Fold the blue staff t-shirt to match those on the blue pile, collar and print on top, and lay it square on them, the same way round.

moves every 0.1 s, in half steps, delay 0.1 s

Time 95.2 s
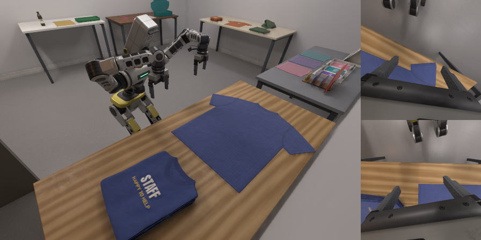C541 R476633458500600500558500581110e409590433 L540634532500600501558499582110e517593600

hold
R493496486499502498500
R484488461
R475482441496504497500
R473478433496506495500
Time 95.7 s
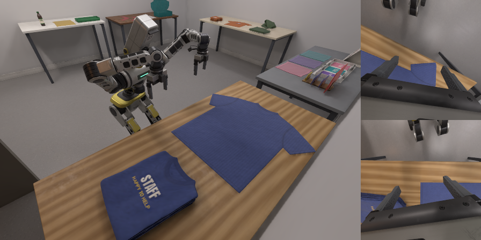C541 R474631453501600500559500581110e407591432 L540634532500600501558499582110e517593600

R470476428496506495500e457510489
R467476420496506495500e457510489
R465476417494508496500e459514488
R464474413493508494500e464516490
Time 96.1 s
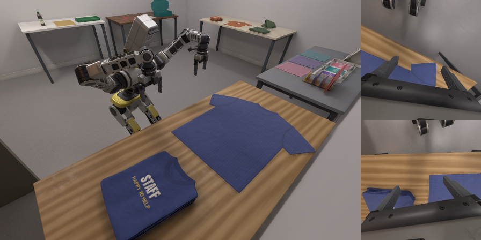C541 R467626437505600496563500578110e398593429 L540634532500600500558500582110e517593600

R464472413493508494500e465516492
R463470411495508494500e471514494
R462472410496508495500e475512494
R461472408494508496500e480510496
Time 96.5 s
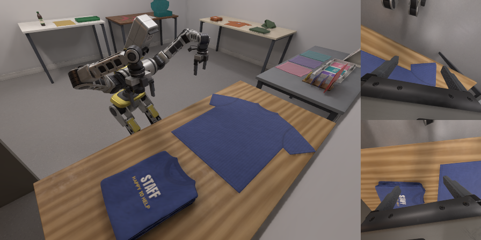C541 R460620418509599492567500574110e391597427 L540634532500600500558500582110e517593600

R462472410493506494500e486506498
R463472411493506494500
R464472413493508494500
R465474417494508496500
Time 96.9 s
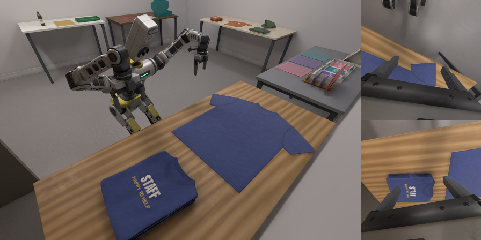C541 R451614399512599488571500571110e388598426 L540634532500600501558500582110e517593600

R468476422494506496500
R471478425494506496500
R475480439496506495500
R483486455496504497500
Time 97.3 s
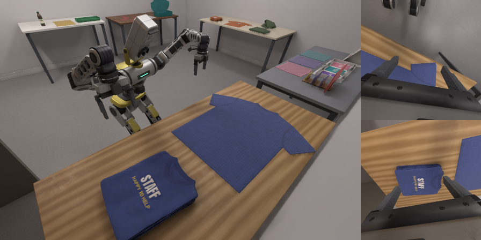C541 R445609382515598484574500567110e390598426 L540634532500600501558500582110e517593600

R489490468
R492492473497502499500e518510491
R491494482497504499500e512518488
Re505514491
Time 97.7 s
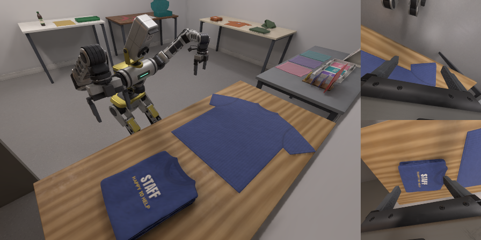C541 R442607375516597482575500566110e394598426 L540634532500600500558500582110e517593600

hold
hold
hold
R500500500
B502500500
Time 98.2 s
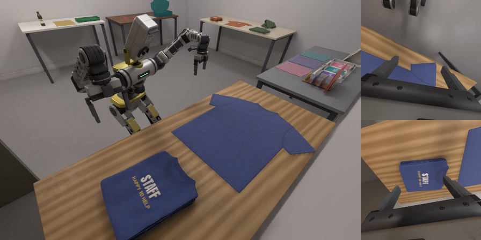C541 R442607375515597481576500565110e394599425 L540634532500600501558499582110e517593600

B512500500
B527500500
R505502497500500500500 B537500500
B536500500
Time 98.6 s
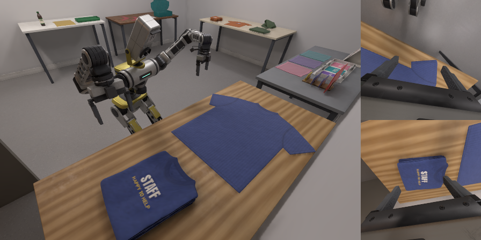C541 R447607371516597481576500565110e398599422 L545634528500600500558500582110e522593597

R498500501 B523500500
B510500495
B508500481
B516499463
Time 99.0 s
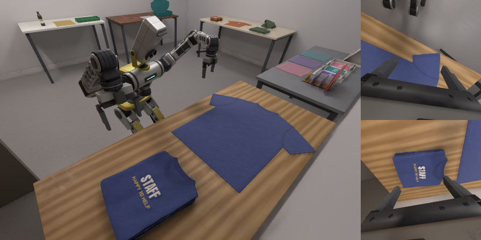C541 R453607366515597481577500564110e407600416 L553634522500600501559500581110e531593590

R500504496 L502502495 B526499449
B530499442
B528499445
B522499456
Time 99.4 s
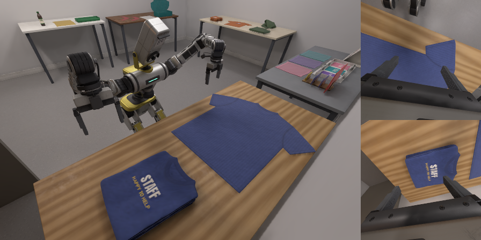C541 R436607357512597479585500552110e398600414 L558634497500600501570500571110e545593570

B514499473
R501498502
R504498503 L500500504
hold
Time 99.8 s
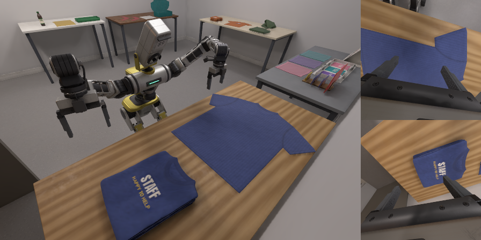C541 R428607354511597478589500546110e393600414 L559634485500600501575499566110e553593555

hold
R499500498
hold
hold
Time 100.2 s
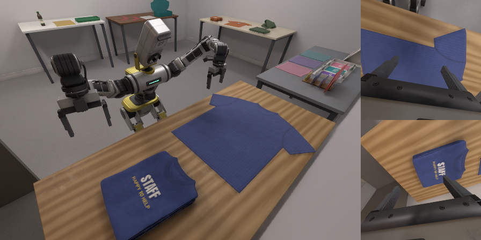C541 R428607354511597478589500546110e393600414 L559634486500600501575499566110e553593556

hold
R523502520502506499497 L505500515500506500497
R545502543502514499493e492494506 L510502531500512500493
R558504557504518500500e494492507 L513502538500516500500
R559506559504520500496e501490506 L514504540500516500496
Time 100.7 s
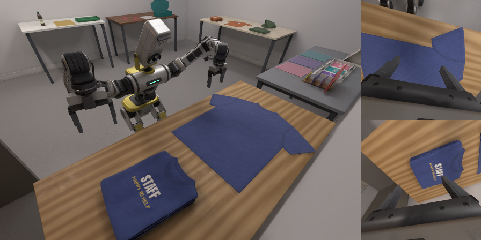C541 R434607360510597478591500540103e392599414 L560635490500600500578500562103e553595559

R561510560504520500500e502482510 L514504540500516500500
R564512561505522497496e506474517 L515506542500518500495
R565514562505524497500e511476515 L515508542500520500500
R565520562506524499495e517484508 L515510542500520500496
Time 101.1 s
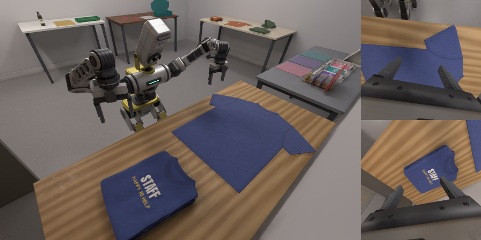C541 R447609373507598480597498526095e393595417 L563636499500600500586500552094e554599567

R566522564506524499500 L515512542500520500500
R564526565505524497495 L513514542500522500495
R563530563505526497500 L514516540500522500500
R562532561506528499495 L514518540502522499495
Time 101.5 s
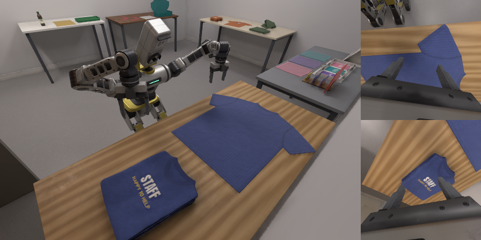C541 R461614387504598483600497508085e397593418 L566638507500600500593500537085e555605575

R561536560508528498500e536486505 L513520538500522500500
R559538560508528498495 L513522536500524500494
R556540558505528497500 L512524534500524500500
R555544556505528497495 L512526534502524499495
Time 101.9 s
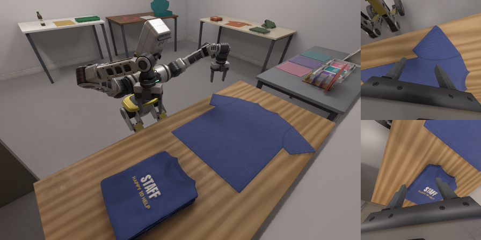C541 R474622400502599487599497487075e404590418 L569643515500600500598500521074e556613581

R552548553506528499500 L511528532500522500500
R549550552506528499495e537494504 L511528528500522500495
R545552549505528497500e534494506 L509530524500524500500
R542552547507528497495e533498504 L507532523500524500495
